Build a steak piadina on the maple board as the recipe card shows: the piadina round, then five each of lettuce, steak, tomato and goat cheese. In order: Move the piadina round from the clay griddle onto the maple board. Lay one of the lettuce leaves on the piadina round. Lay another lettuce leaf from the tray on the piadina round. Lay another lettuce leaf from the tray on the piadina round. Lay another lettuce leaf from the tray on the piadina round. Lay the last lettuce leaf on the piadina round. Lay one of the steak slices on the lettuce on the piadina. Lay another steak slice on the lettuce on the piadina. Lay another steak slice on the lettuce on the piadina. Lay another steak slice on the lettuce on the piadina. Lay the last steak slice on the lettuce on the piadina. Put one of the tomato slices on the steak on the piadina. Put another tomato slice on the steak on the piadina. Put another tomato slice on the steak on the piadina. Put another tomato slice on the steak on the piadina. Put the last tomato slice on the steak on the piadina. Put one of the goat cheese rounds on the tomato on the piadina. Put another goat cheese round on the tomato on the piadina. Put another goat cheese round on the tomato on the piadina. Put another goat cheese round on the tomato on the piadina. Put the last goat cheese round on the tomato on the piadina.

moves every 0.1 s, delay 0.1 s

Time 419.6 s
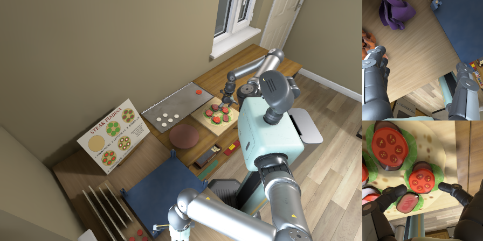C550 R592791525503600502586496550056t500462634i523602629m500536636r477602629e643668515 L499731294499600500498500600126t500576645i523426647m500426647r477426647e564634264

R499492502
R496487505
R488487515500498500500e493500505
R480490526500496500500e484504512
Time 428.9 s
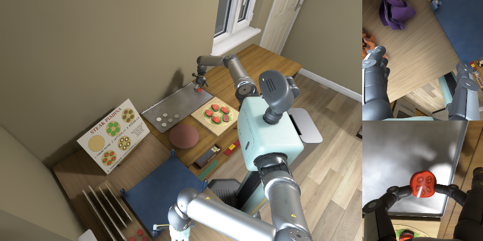C550 R544795586497600498568504574038t500472630i523592637m500528631r477592637e585689533 L499730294499600500498500600126t500576645i523426647m500426647r477426647e565634264

R513472479500508500500
R521479467500513500500e545482498
R525488457500517500500
R527495454500518499500
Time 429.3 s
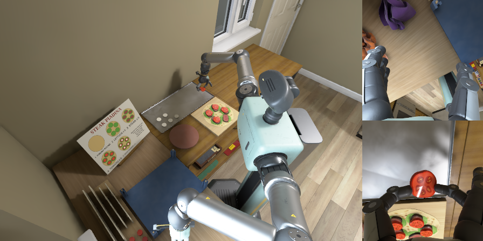C550 R550785575497600499578503562038t500472630i523592637m500528631r477592637e600681533 L499731294499600500498500600126t500576645i523426647m500426647r477426647e565634264

R528499454500518499500
R526500454500518500500
R527500454500518500500e535496488
R527499455499518500500e533498487
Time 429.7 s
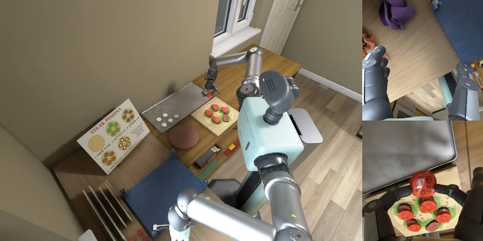C550 R562785554498600500592502538038t500472630i523592637m500528631r477592637e619675529 L499730294499600500498500600126t500576645i523426647m500426647r477426647e564634264

R528499454499518500500e533496485
R528500454500518499500e529496485
R527499454500518499500e526496485
R527499454499519500500e526495483
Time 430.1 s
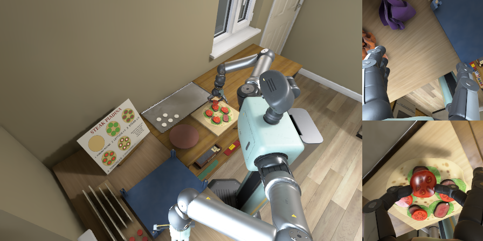C550 R574785534499600501599501511038t500472630i523592637m500528631r477592637e634673522 L499730294499600500498500600126t500576645i523426647m500426647r477426647e564634264

R527500455499519500500e524495483
R528501455499518499500e523497483
R526502457500517499500e521498484
R522508463500515500500
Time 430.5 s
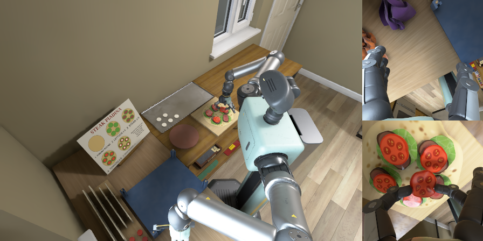C550 R585785514500600501598500483038t500472630i523592637m500528631r477592637e645671514 L499730294499600500498500600126t500576645i523426647m500426647r477426647e564634264

R517514472499511500500e504498496
R510516485499506500500e492496505
R504515494
R502509499
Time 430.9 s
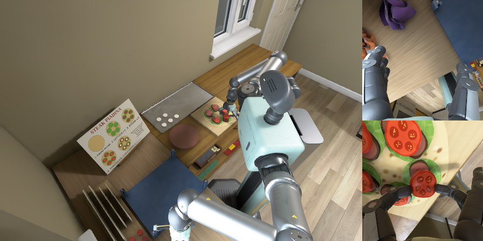C550 R591791504500600500595500468038t500472630i523592637m500528631r477592637e647670512 L499731294499600500498500600126t500576645i523426647m500426647r477426647e564634264

hold
R501499500500500500500
hold
hold
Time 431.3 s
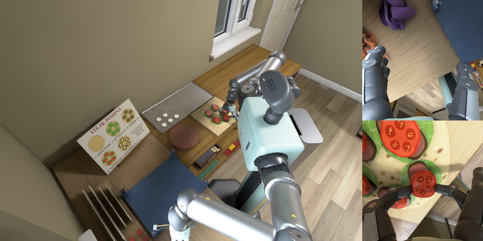C550 R591793504500600500595500468038t500472630i523592637m500528631r477592637e647671513 L499730294499600500498500600126t500576645i523426647m500426647r477426647e564634264

R501500500t500502499
R501501500t500500501i500503498m500499501r500503498
R501502500t500495502i500507494m500504503r500507495
R501503500t500491504i500509493m500507504r500510492
R501502499t500491504i500508494m500507504
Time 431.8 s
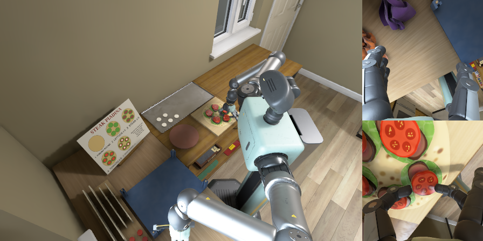C550 R591793504500600500595500468039t500472630i523595635m500529632r477595635e646671513 L499731294499600500498500600126t500576645i523426647m500426647r477426647e564634264

R501501499
Rm500502501
hold
R501496500
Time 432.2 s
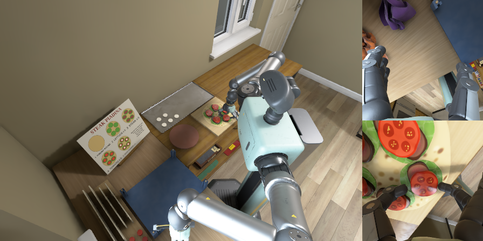C550 R591794504500600500595500468054t500463634i523602629m500535636r477602629e646672514 L499731294499600500498500600126t500576645i523426647m500426647r477426647e564634264

R501492500
R501489500
R501489500
hold
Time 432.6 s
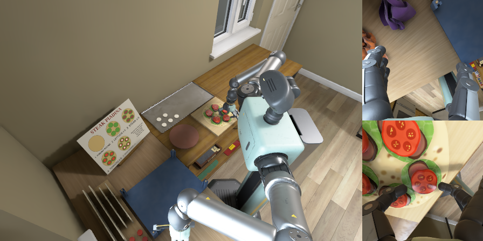C550 R591791504500600500595500469055t500463634i523603629m500535636r477603629e647670513 L499731294499600500498500600126t500576645i523426647m500426647r477426647e564634264

R501498500
hold
hold
R497494500t500502497m500499497
R490489500t500505495m500495495
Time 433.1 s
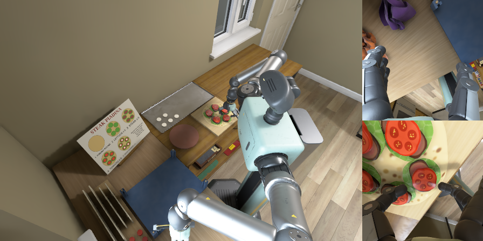C550 R591790504500600500595500468055t500463634i523603629m500535636r477603629e647669512 L499731294499600500498500600126t500576645i523426647m500426647r477426647e564634264

R478490501t500505495e482503514
R467494503e472510522
R457497505e462515527
R451498505t500498502m500498499e454517528
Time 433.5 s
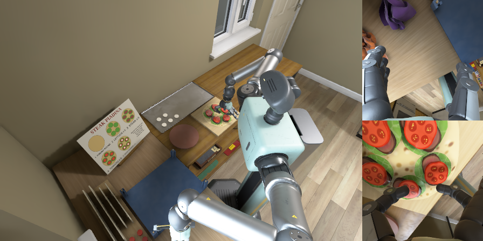C550 R582786505500600500595500468045t500468629i523603629m500531631r477603629e640670518 L499731294499600500498500600126t500576645i523426647m500426647r477426647e564634264

R449499505t500502501i500497503m500492497r500497503e449516526
R449499504t500501500i500501500m500499500r500500499e449518521
R448499504500500500500i500499501m500497499r500499501
R449499504i500501499m500504501r500501499
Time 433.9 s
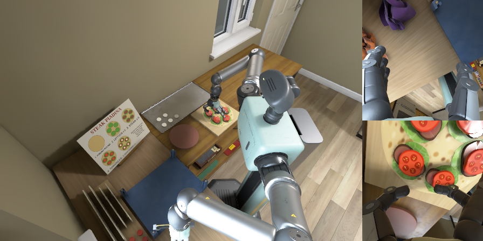C550 R559786507501600500595499468040t500468629i523602630m500526629r477602630e619677529 L499730294499600500498500600126t500576645i523426647m500426647r477426647e564634264

R449498504m500503501r500503497
R450499504500500500500r500503498
R449499504
R448499504
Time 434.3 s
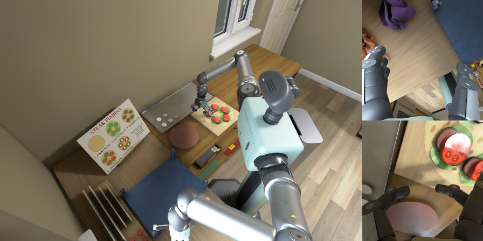C550 R536786509501600499595499468043t500469629i523601631m500530631r477601630e597683533 L499730294499600500498500600126t500576645i523426647m500426647r477426647e564634264

R448499504r500501499
R450499504500500500500
R449501504
R452506503e452509488
